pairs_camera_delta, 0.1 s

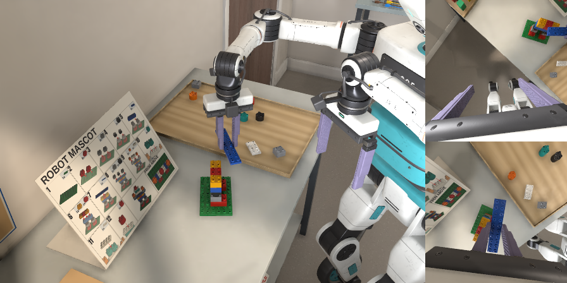R 44 4 1330, 2 78 63, 96 -18 20, 31. L 299 56 1085, 0 78 63, -42 -57 71, 128. Base. Camera 1001, 0 -78 -63

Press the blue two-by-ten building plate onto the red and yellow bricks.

R: position x=-24 y=+26 z=-25 rotation rx=-0.5 ry=+6.3 rz=+5.7 grip=-10 | L: rotation rx=+0.1 ry=+0.0 rz=+0.0 | base forward=+0 left=+0 turn_left=+0.0
